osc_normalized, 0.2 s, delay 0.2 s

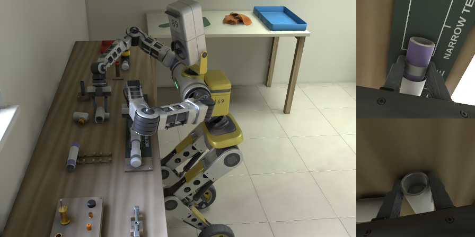R 465 -120 21, 4 40 -91, -100 9 0, 40. L 315 90 34, 0 1 -100, -100 9 0, 32. Base. Camera 428 1506 953, -18 -83 -52, -98 20 2

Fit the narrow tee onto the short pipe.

[-0.005, 0.000, 0.156, 0.003, 0.018, 0.002, 0.45, 0.000, 0.000, 0.012, 0.003, -0.001, 0.001, 0.13, 0.000, -0.002, -0.001]
